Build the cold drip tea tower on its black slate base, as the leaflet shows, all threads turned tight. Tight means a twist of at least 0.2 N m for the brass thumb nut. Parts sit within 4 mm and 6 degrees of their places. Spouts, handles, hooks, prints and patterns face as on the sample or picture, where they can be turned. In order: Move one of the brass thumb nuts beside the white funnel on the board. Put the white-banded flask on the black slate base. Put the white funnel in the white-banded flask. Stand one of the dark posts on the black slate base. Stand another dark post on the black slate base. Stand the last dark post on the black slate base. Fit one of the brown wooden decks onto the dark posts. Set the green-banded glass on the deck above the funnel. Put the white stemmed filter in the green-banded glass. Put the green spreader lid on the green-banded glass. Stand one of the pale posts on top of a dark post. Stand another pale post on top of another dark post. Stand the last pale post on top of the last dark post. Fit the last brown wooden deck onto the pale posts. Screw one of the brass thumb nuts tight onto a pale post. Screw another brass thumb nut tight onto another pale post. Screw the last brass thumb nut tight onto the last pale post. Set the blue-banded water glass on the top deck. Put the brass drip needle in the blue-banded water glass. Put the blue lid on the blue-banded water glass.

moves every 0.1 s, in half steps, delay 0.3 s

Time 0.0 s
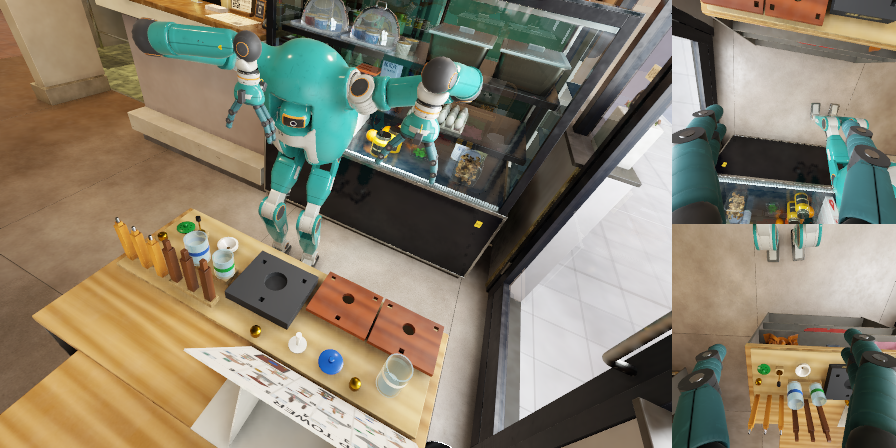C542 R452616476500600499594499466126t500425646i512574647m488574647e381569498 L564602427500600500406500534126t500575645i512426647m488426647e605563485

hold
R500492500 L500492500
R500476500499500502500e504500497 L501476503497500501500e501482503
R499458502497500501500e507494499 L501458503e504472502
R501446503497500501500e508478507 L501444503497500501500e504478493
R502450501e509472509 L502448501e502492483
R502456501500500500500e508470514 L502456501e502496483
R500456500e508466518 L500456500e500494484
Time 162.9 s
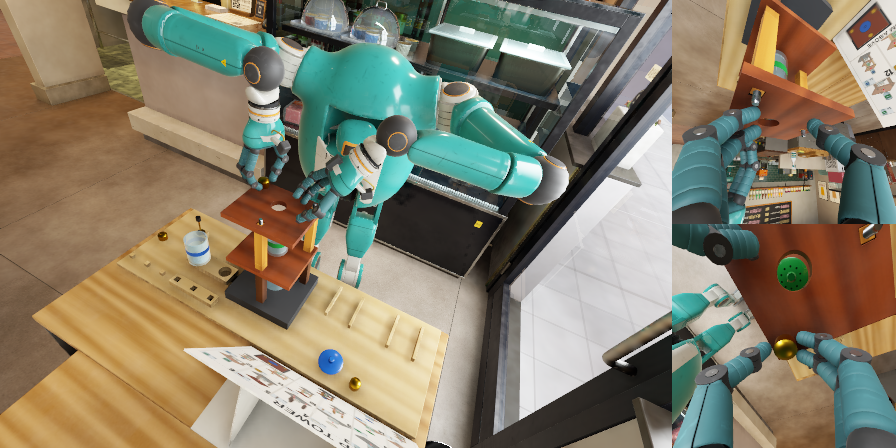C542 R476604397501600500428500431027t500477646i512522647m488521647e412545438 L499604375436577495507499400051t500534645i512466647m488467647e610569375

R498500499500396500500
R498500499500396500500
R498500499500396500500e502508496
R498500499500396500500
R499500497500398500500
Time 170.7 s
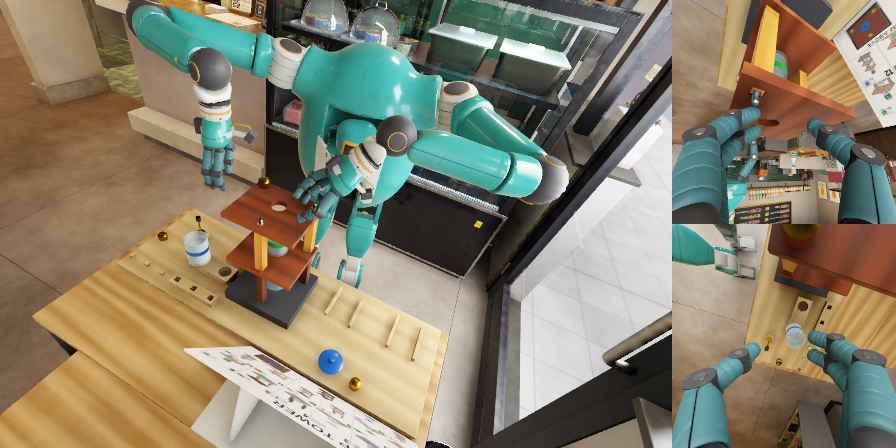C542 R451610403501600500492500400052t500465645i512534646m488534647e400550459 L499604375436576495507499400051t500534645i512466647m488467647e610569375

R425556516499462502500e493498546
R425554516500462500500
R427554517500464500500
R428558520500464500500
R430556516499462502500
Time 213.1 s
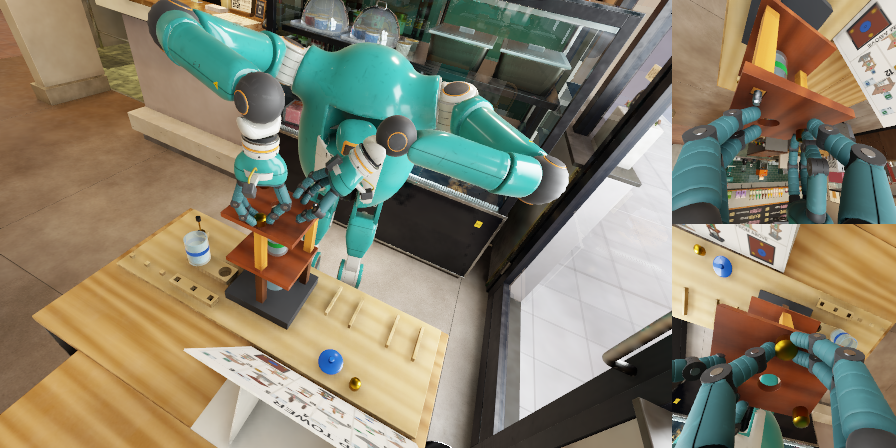C542 R480604366501600500400501506014t500484645i512514646m488516646e429541422 L499604375436577495507499400051t500534645i512466647m488467647e610569375

R501498503
hold
Rt500519491i500488495m500483493 Lt500501500i500498500m500499499
Rt500507497i500496498m500494498
Rt500499500i500501500m500501500 Lm500499500
Rt500498500i500502500m500502500 Li500498501
R500496500t500497500i500503500m500502500 L500504500
R499488502t500496500i500504500m500503500 L500494500i500499501
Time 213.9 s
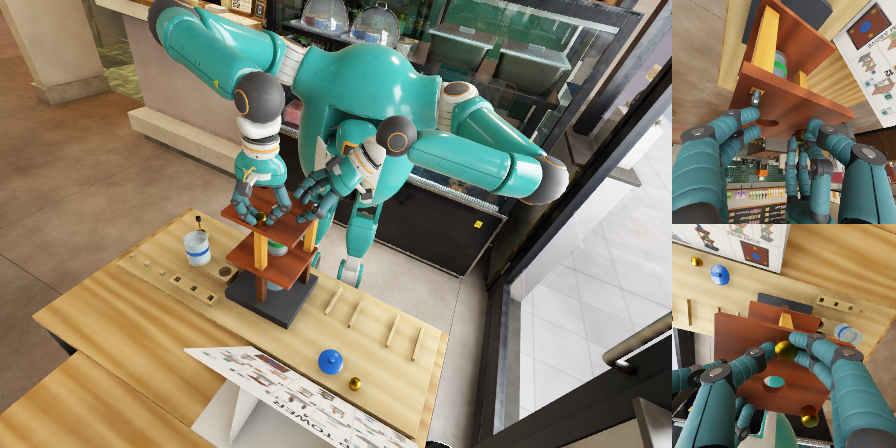C542 R480604366500600500401501514015t500483645i512514646m488517646e430541422 L499604375436577495507499400052t500535645i512465646m488466646e610569375

R499478502t500487500i500515500m500512500 L500482500497500496500
R500472500499496497500t500486500i500520500m500513500 L503462495494506494500
R502470501497490494500i500515500 L507454488490514490500i500501500
R499474506494482490500i500507500 L516466475485520485500
R497478510492474486500 L526486462484524484500
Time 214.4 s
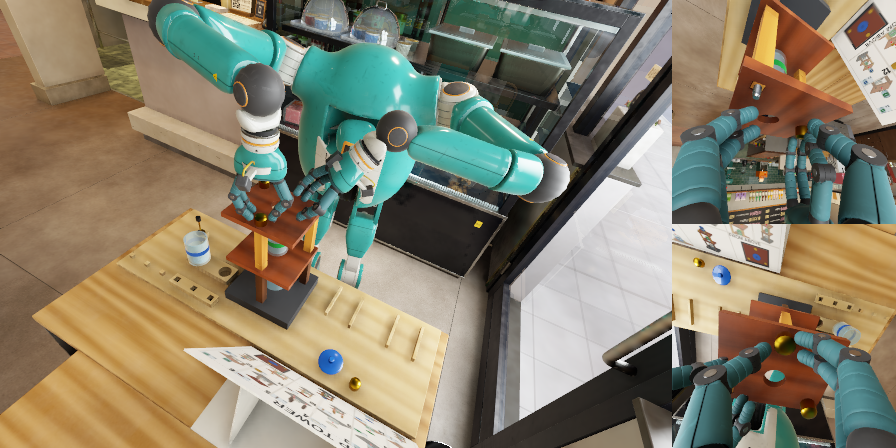C542 R480601366501600500401501514026t500477645i512520646m488522646e430540422 L499602375437577494507499400053t500535645i512464647m488465647e610568375

R498484512489472483500 L534508450485526482500
R500488516486472483500 L539526441485526482500
R501490519486472483500 L542540436485526482500
R502492522486470483500 L545550434485526482500
R501496523485472485500 L546556432486526483500
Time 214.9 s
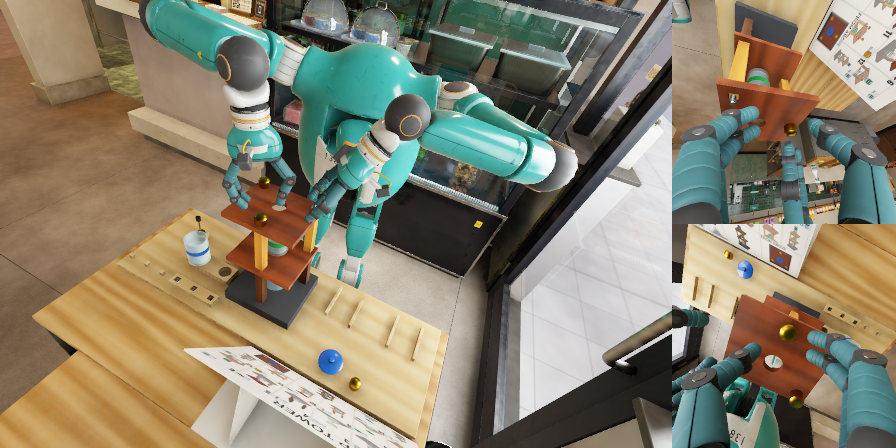C542 R480594368512599494401512495050t500466645i512534646m488533646e423539428 L505596367447584496487487402053t500535645i512465647m488465647e609561375

R500498525484472487500 L546560432488526484500
R499498527484472487500 L546560432489526483500
R500500530483474486500 L546560432489528483500
R502502530483474486500 L545560431489528483500
R502504530482474488500 L545562434491528484500
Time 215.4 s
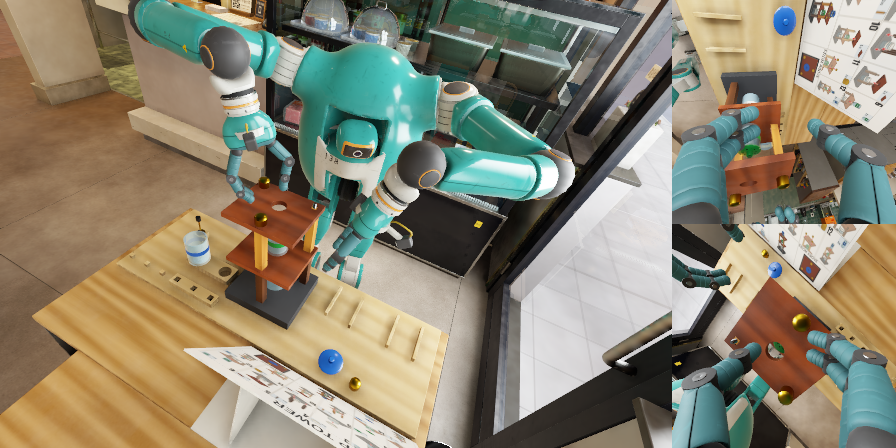C542 R480592374530594485410523463050t500466645i512534646m488533646e413543438 L519611347461592497458479412053t500535645i512465647m488465647e611566375

R502504530479474489500e473508549 L542566439491528484500
R502504530479474489500 L538572443492530482500
R501504532479476489500 L531576451493530483500
R501506532477476488500 L527584458493530483500
R502506530476476489500 L521588466495530484500
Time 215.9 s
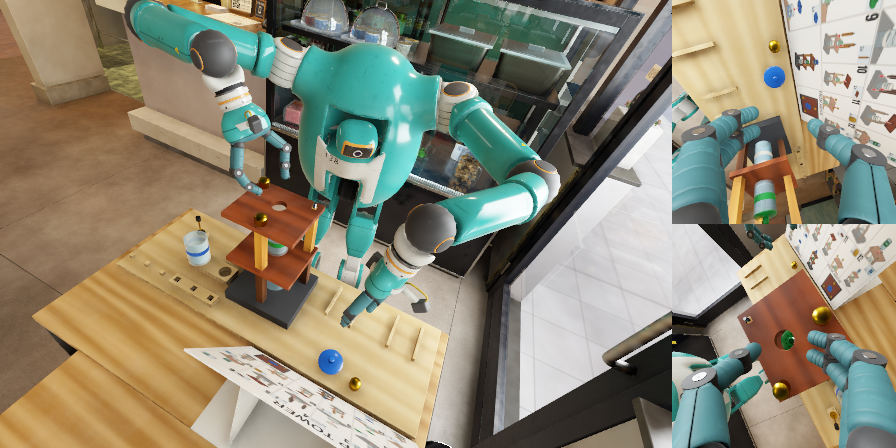C542 R481593382544587478424524440050t500466645i512534646m488533646e405547450 L531627331474597498435481427053t500535645i512465647m488465647e607572374

R502506530476478489500 L517590473495530484500
R503506529474478490500 L513592480495530484500
R503508529474478490500 L508590486497528485500
R502512526474480490500 L501578494498524487500
R500514521475482491500 L499564497499518490500
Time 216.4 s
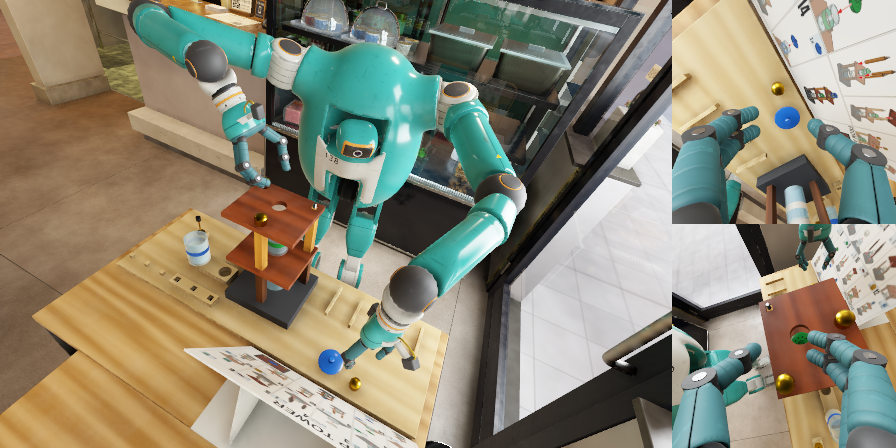C542 R482594391560575471443513419050t500466645i512534646m488533646e399550464 L539652319492600499413492452053t500535645i512465647m488465647e595581374

R500516512484488496500 L500544500498510495500
R500516504 L500526500499504497500
R500510500 L501510498
R501504498 L498504499
hold
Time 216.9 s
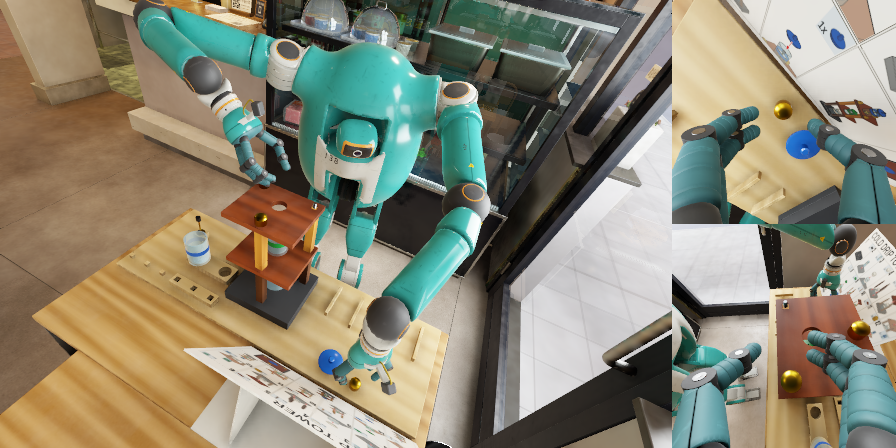C542 R482597396569564466456500410050t500466645i512534646m488533646e396553475 L540669318500600499406500467053t500535645i512465647m488465647e582590376

L500500500
R500500500
hold
hold
L500510500t500495501i500506500m500505500
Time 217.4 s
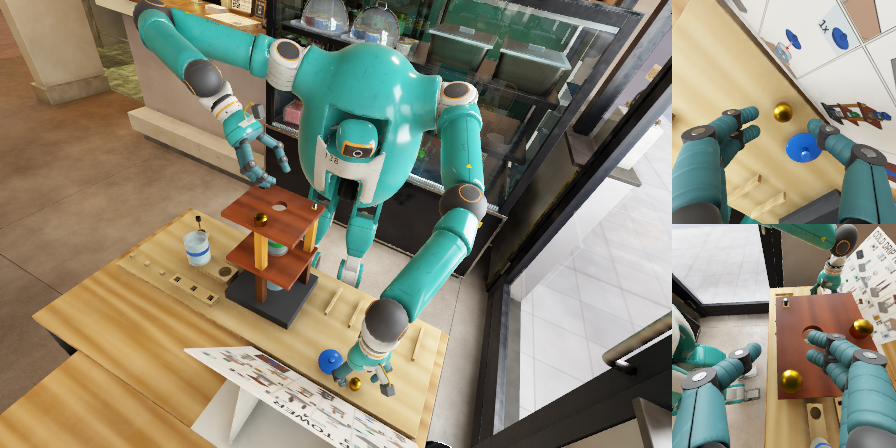C542 R482598396569564466457499410050t500466645i512534646m488533646e396553475 L540671318501600499405501468053t500535645i512465647m488465647e581591376

L500522500503500499500
L500530500t500495500m500505500
L500530500500500500500t500494500i500506500m500505500
L500524500t500494500i500506500m500505500
R500500500 L502514501t500494500i500506500m500505500
L500506500t500494500i500506500m500505500
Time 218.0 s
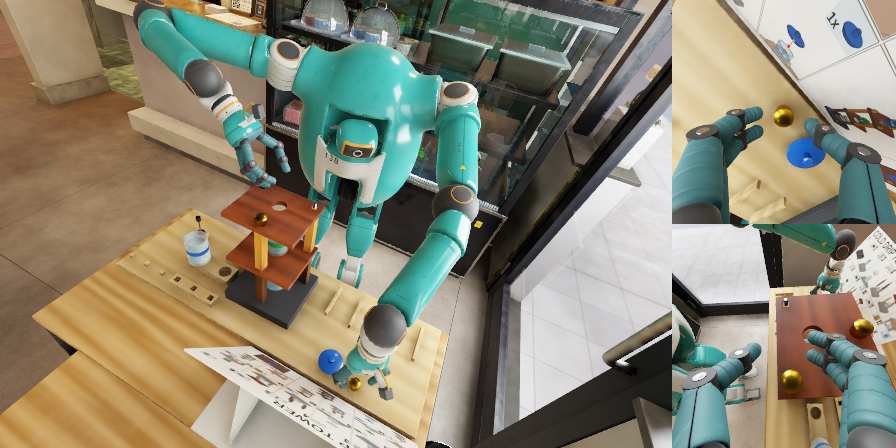C542 R482598396569564466457499410050t500466645i512534646m488533646e396553475 L540675318501600501405501468044t500531646i512470647m488469647e577593378

Lt500494500i500506500m500505500
Lt500494500i500506500m500505500
Lt500494500i500506500m500505500
Lt500494500i500506500m500505500
Lt500494500i500506500m500505500
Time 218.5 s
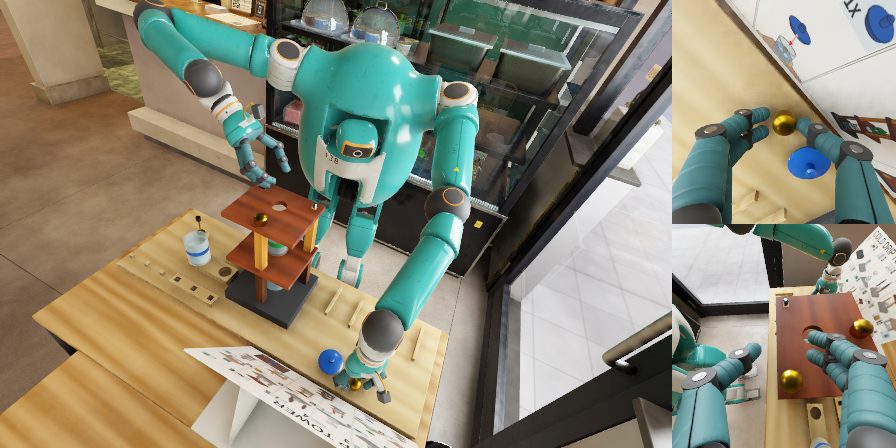C542 R482598396569564466457499410050t500466645i512534646m488533646e396553475 L540678318501600500405501468028t500522646i512478647m488476647e575595379

Lt500500499i500501499m500505500
Lt500496498i500504498m500502499
Lt500491496i500508497m500505498
Lt500485495i500511497m500507497
L500498500t500488496i500509497m500506498
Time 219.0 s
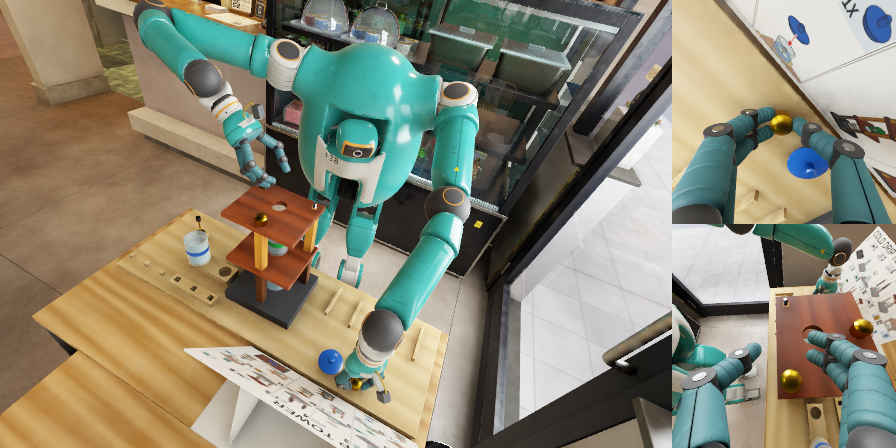C542 R482598396569564466457499410050t500466645i512534646m488533646e396553475 L540678318501600500405501468018t500518647i512482648m488482647e575595379

L500490500500496500500t500490496
L500476500500492500500m500507498
L500456500500484500500
L500438500500476500500
L500424500500470500500t500489496i500510496m500508497
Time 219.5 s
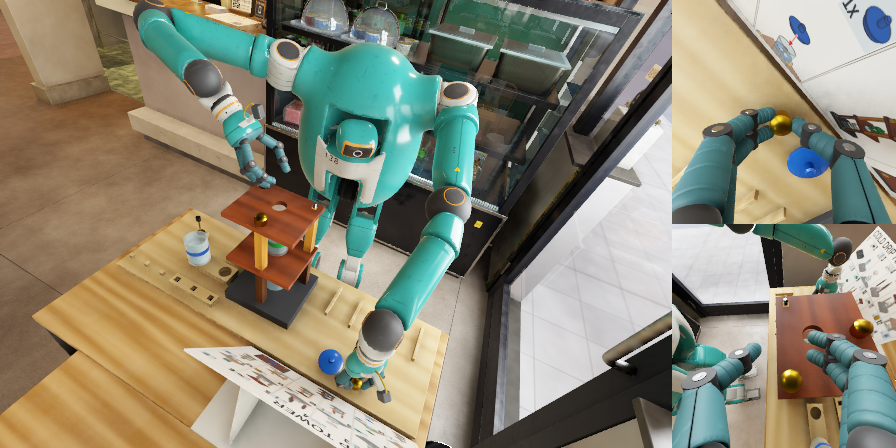C542 R482598396569564466457499410050t500466645i512534646m488533646e396553475 L540678318501600500406501467016t500516646i512483647m488482647e576595379

L500418500500466500500t500488495i500511496m500509497
L500418504500464500500t500487495i500512496m500510497
L495420509502464501500
L492424514502466501500
L490428518500466500500
